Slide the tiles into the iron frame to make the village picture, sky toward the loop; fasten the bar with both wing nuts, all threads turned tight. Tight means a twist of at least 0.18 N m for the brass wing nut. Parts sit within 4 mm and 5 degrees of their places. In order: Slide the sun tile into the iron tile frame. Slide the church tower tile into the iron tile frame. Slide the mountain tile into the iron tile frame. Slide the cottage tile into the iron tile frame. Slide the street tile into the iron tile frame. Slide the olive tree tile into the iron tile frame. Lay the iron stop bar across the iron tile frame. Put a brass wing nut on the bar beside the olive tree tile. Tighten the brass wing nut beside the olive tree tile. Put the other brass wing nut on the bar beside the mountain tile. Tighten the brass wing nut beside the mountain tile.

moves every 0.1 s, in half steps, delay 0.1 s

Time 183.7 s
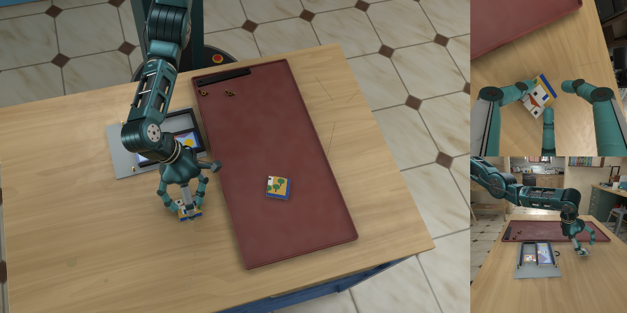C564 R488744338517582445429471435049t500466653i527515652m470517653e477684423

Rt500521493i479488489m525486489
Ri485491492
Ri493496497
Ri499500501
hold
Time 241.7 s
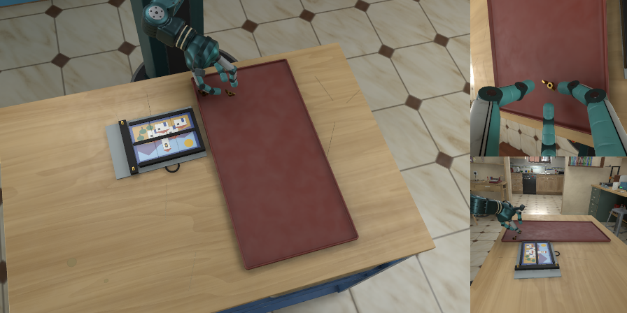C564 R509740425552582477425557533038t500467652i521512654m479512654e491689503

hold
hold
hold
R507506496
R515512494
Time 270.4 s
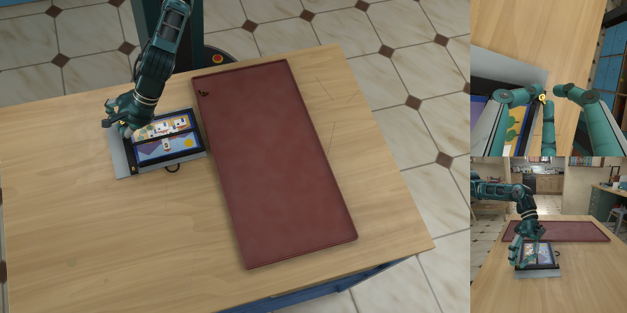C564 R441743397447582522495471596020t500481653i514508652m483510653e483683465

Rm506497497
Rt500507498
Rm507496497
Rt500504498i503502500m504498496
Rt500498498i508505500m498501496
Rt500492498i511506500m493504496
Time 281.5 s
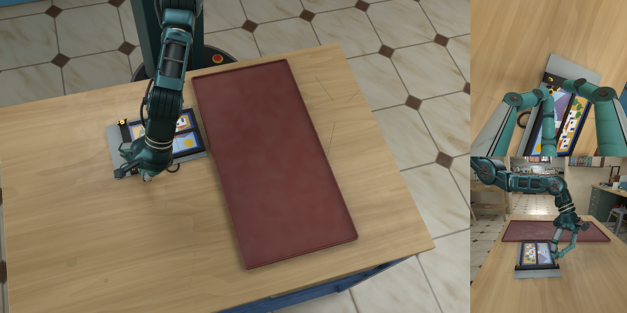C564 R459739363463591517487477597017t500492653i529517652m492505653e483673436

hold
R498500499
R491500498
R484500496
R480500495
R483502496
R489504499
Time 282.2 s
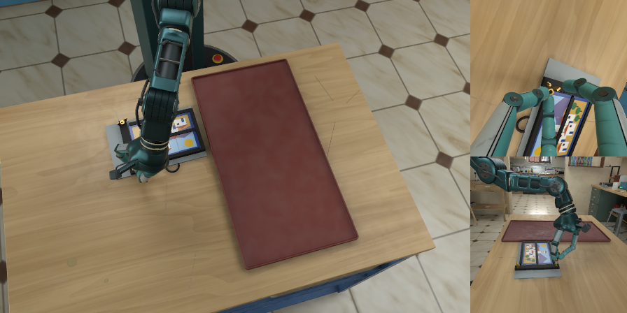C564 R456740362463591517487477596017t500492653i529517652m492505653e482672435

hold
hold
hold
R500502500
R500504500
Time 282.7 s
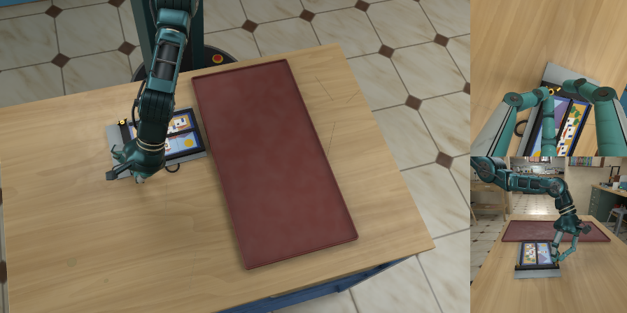C564 R455740362463592516487477597017t500492653i529517652m492505653e481672434

R500504500
R500504500
R500506500
R500508500
hold
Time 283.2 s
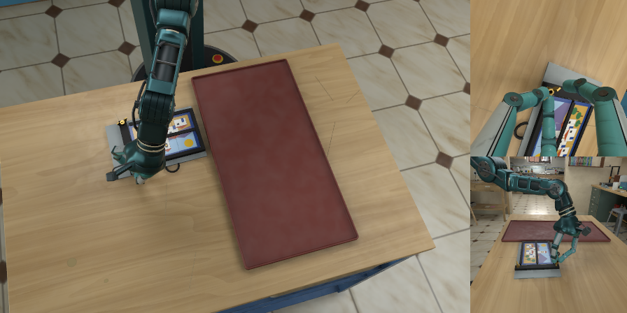C564 R455742362463591517487477596017t500492653i529517652m492505653e481671434

R500502500
hold
hold
Rt500495499m496502500
hold
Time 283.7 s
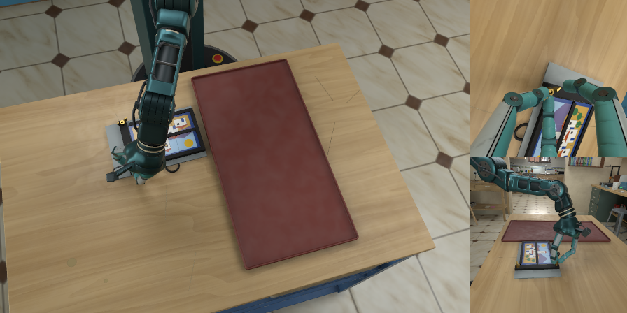C564 R455742362463591517487477597017t500492653i529517652m492505653e481671434

hold
Rt500494500m496502500
Rt500496501
Rt500498501
hold
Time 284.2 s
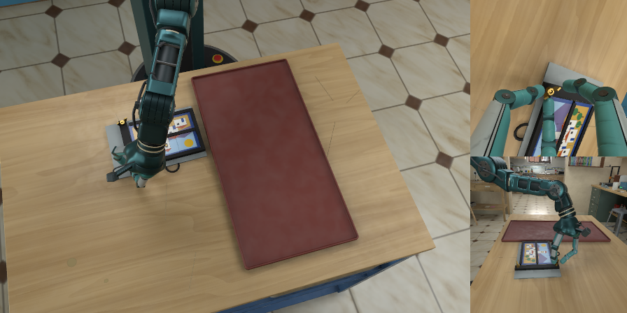C564 R455742362463592517487477597027t500483653i529517652m486508653e481671434

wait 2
R500494500t500491499i493496500m492505499
R500486500t500485499i498499500m487507499
R501476502499494498500t500485500i501501500m486508500
R500472506499482496500
R495482514498462494500t500496500
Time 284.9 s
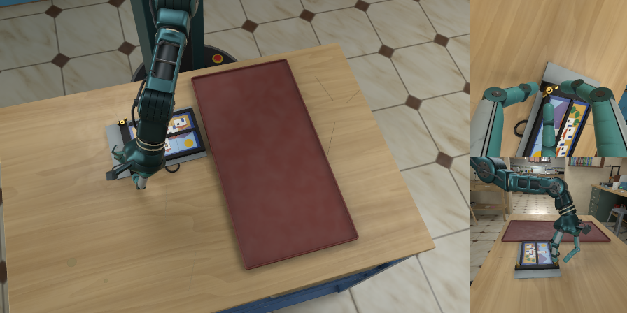C564 R455739362463592516485478596042t500471652i526515652m476514652e481673435

R493496520498446492500
R491502523497440490500
R491502521497442490500
R493502514498456492500
R496502509498474494500
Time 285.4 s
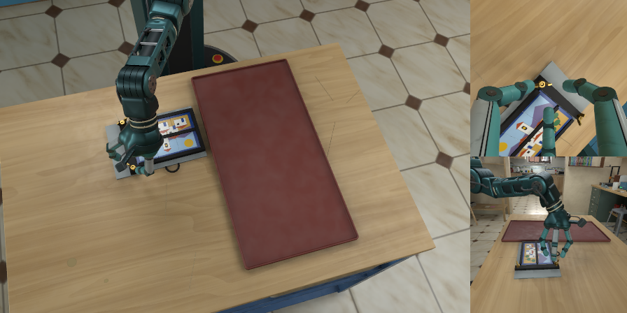C564 R453737367467594497442483579050t500467652i529517652m471517653e477682447

R499502504499488498500
hold
hold
hold
R497498505
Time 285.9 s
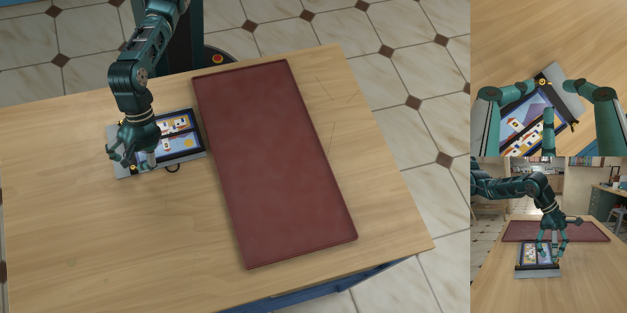C564 R453738368470595492432485571050t500467652i529517652m471517653e476683449

R495498512502500499500
R490500519
R488502524
R490510519
R496516507
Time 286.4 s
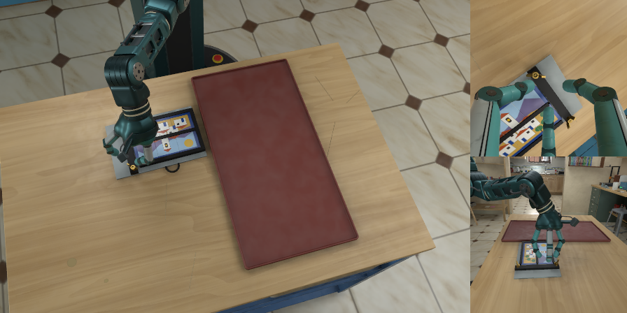C564 R451738372470595493432484571050t500467652i529517652m471517653e475685451

R500516500
R501510498
R502504493
R503500489
R503500481
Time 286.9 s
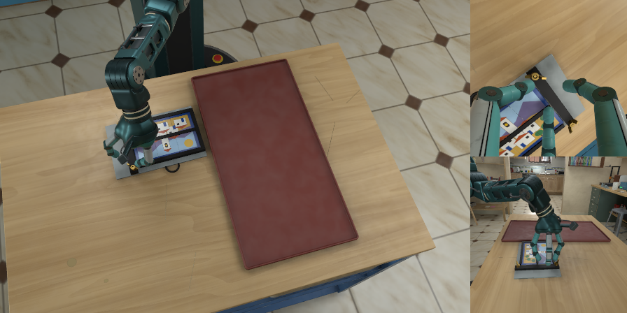C564 R451741371470595493432484571050t500467652i529517652m471517653e475685452

R499500471
R488500454
R473498445
R458498480t500498501
R453500525
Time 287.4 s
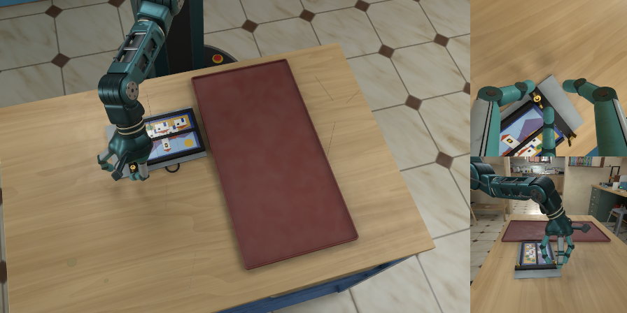C564 R447741362470595493432484571050t500467652i529517652m471517653e472677442

R471500549
R495498553
R514500544t500501500
R522502529
R530502513
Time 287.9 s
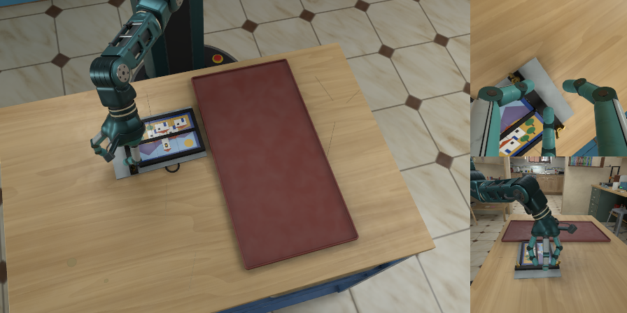C564 R444741373470595492432485571050t500467653i529517652m471517653e471684451

R535502501
R534502487t500498500
R526502475
R513500470t500496501
R499498465t500494501
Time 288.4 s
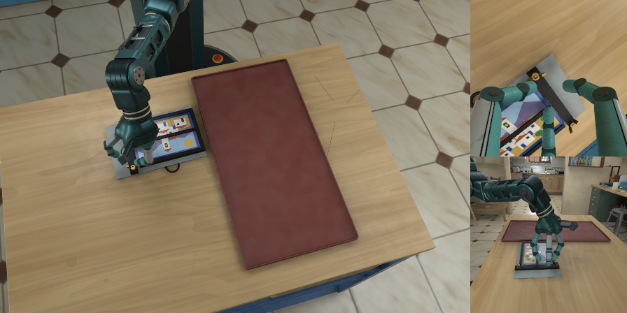C564 R451741371470595493432484571048t500470652i529517652m471517653e475685451

R484498453
R472498447t500495501
R458500482
R455500526t500501500
R471500549t500503500
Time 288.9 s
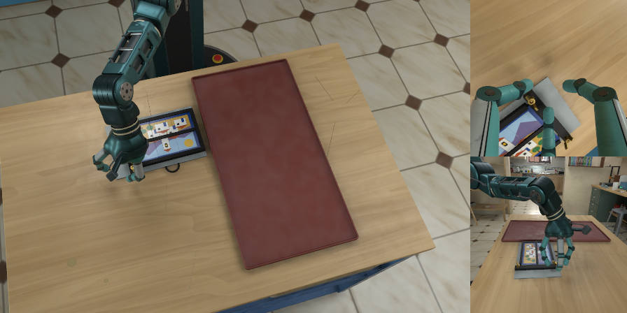C564 R445741363470595493432484571052t500464653i529517652m471517653e471677442

R495498553
R511500543
R522502529
R532502512
R537502501
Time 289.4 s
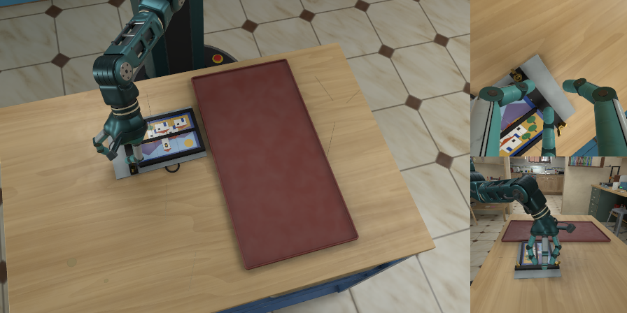C564 R445741374470595492432485571049t500468653i529517652m471517653e472685453

R532502488t500498500
R525502477
R513500470t500496500
R501498465t500494501
R484498453
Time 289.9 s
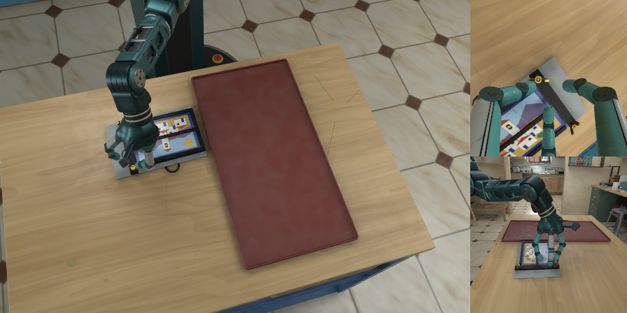C564 R451741369470595493432484571049t500469652i529517652m471517653e475684450

R472500447t500496501
R458500482
R455500524t500501500
R471500549t500502500
R495498553
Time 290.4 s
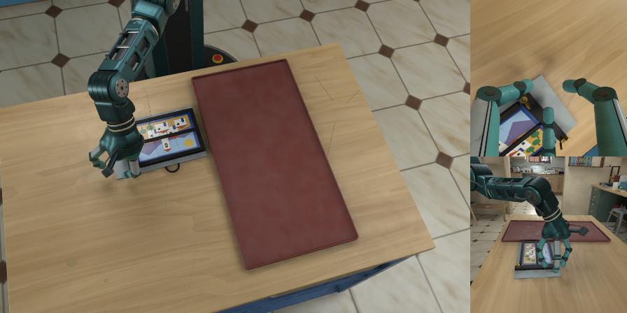C564 R442741366470595493432484571051t500465653i529517652m471517653e470678444

R512500545
R522500529
R532502512
R537502501
R532502488
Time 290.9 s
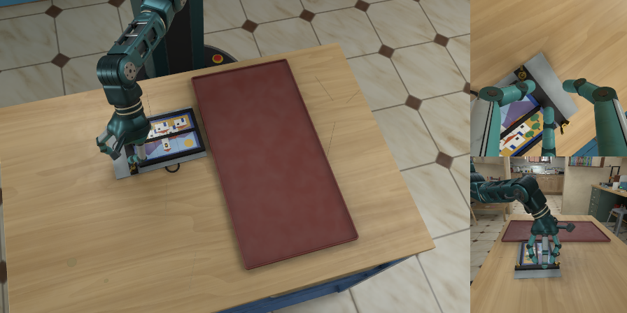C564 R447741374470595492432484571049t500468652i529517652m471517653e473686453

R525502475
R513500470t500496501
R501500465
R484500453t500495501
R472498447
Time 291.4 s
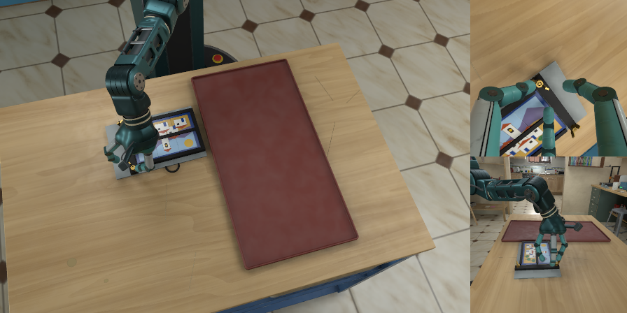C564 R451741367470595493432484571049t500468652i529517652m471517653e475683448

R458498482
R453500525t500501500
R471500549
R495498553t500502500
R512500545
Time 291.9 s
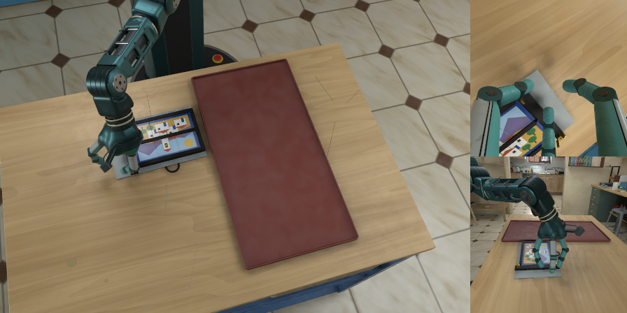C564 R442741369470595492432484571051t500466653i529517652m471517653e470680446

R522502529
R532502512
R537502501
R532502488
R525502477t500497500
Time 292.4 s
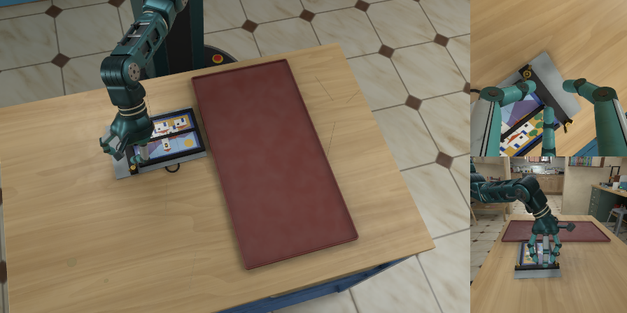C564 R449741374470595492432484571048t500469652i529517652m471517653e474686453

R513500470
R501498465t500495501
R484498453t500495501
R472500447
R458500480
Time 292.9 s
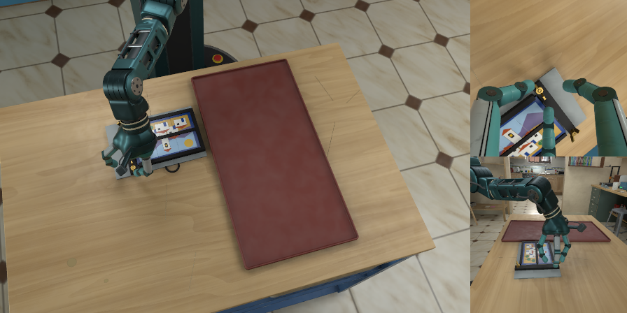C564 R449741364470595493432484571051t500465653i529517652m471517653e474680445

R454500522t500501500
R470498528t500502500
R491498513
hold
hold
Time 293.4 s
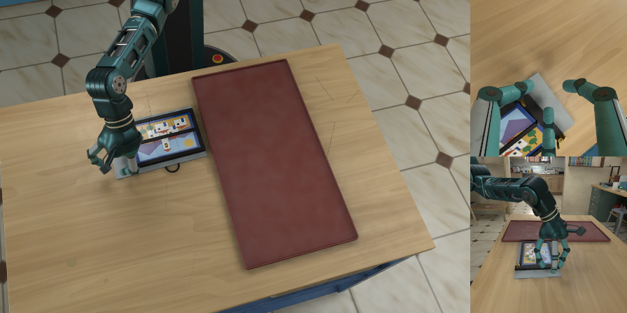C564 R442741366470595492432484571050t500466653i529517652m471517653e470679444

hold
hold
R502498522
R505498542
R512502545
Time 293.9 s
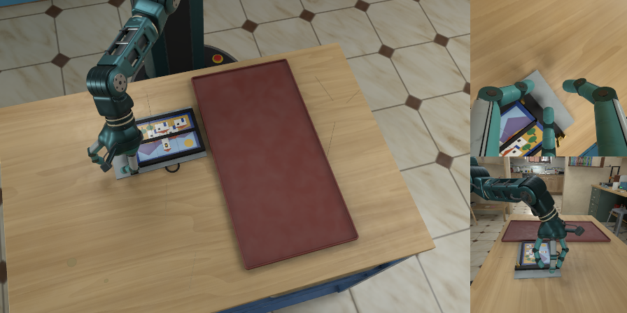C564 R442741369470595493432484571050t500466653i529517652m471517653e470680446

R520500530
R531500515
R537502501
R534502487t500499500
R525502477
